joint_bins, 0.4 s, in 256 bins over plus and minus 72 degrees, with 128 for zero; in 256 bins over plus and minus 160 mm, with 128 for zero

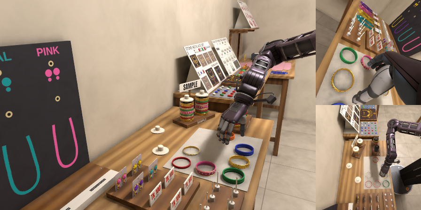R joints 66 50 -96 125 44 -46 32, 394 -54 90, 0 0 -100, 57 82 0, 74, tips 13 -4 105, 18 82 105, 3 83 105, -11 83 102, -23 80 90. Torso joints 674. Base. Camera 388 688 454, 33 -89 -32, -94 -34 -4

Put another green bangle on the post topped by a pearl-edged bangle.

121 101 129 116 114 117 142 233 128 128 128 128 128 128 128 128 128 128 128 128 128 128 128 128 128 128 128
